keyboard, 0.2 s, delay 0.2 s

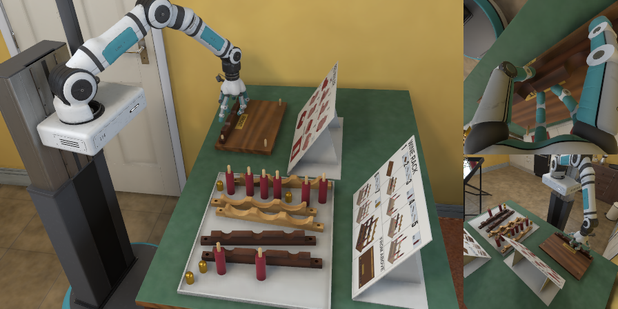R -53 982 1639, 1 100 -5, 97 -2 -26, 39, tips 0 -28 146, 101 -33 138, 16 22 146, -16 22 146, -101 -33 138. Base. Camera 1043, -4 60 80, 100 7 0

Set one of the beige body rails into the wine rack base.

> d5 r21 s25 q2 index 3 -1 -2 little -4 -2 -3
